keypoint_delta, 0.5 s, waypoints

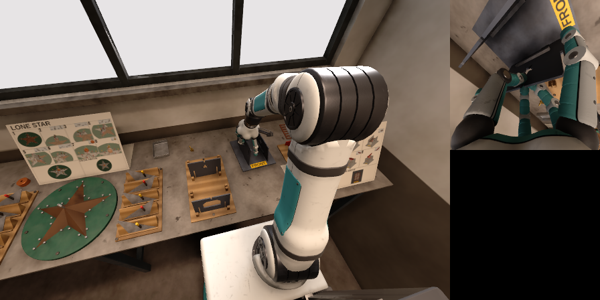R 99 618 596, -8 96 27, -96 0 -29, 1, tips 0 -8 143, 89 -29 145, 5 7 143, -6 7 143, -89 -29 145. Base. Camera 750, 0 76 65, 100 0 0

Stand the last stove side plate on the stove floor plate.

R501502500495500498504500501t500515489i500500500m487485486r509489490l500500500 B500500500
